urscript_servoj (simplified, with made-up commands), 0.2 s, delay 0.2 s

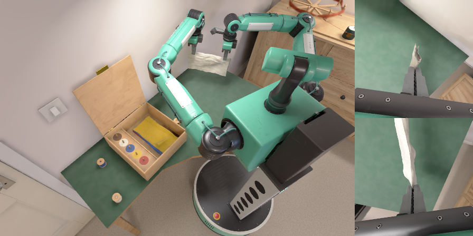R joints 110 40 -92 108 108 -96 24, 527 -156 254, -1 0 -100, 71 -71 0, 2. L joints 102 7 -86 67 -82 100 -75, 663 -27 255, 0 0 -100, 70 -71 0, 2. Torso joints 537. Base. Camera -190 538 1019, 51 -26 -82, -48 -88 -2
right: servoj([1.9171, 0.6924, -1.6084, 1.8844, 1.8825, -1.6686, 0.4159])
right: rq_move(250)
left: servoj([1.7755, 0.1282, -1.4947, 1.1612, -1.4229, 1.7415, -1.3086])
left: rq_move(250)
set_torso([0.537])
set_base([0.000, 0.000, 0.0000])

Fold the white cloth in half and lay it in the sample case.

right: servoj([1.9531, 0.5913, -1.6247, 1.8885, 1.9260, -1.6272, 0.7708])
right: rq_move(255)
left: servoj([1.7776, 0.1319, -1.4873, 1.1277, -1.4367, 1.7570, -1.5979])
left: rq_move(255)
set_base([0.000, 0.000, -0.0002])
